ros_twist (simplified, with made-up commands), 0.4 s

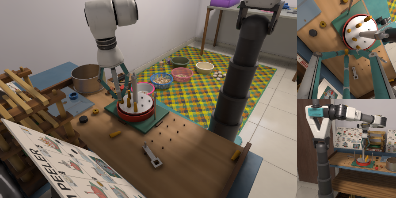R 517 -281 155, -8 0 -100, -46 89 4, 9, tips 0 -12 198, 11 6 199, -8 4 198. Base. Camera 866 172 567, -60 -53 -60, -65 76 -2

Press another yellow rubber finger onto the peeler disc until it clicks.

twist: {linear: {x: -0.160, y: 0.057, z: -0.053}, angular: {x: -0.54, y: 0.31, z: -0.06}}
gripper: {position: 0.000}
thumb: {thumb_x: 0.000, thumb_y: 0.000, thumb_z: 0.000}
index: {index_x: 0.000, index_y: 0.000, index_z: 0.000}
middle: {middle_x: 0.000, middle_y: 0.000, middle_z: 0.000}
cmd_vel: {linear: {x: 0.000, y: 0.000}, angular: {z: -0.002}}
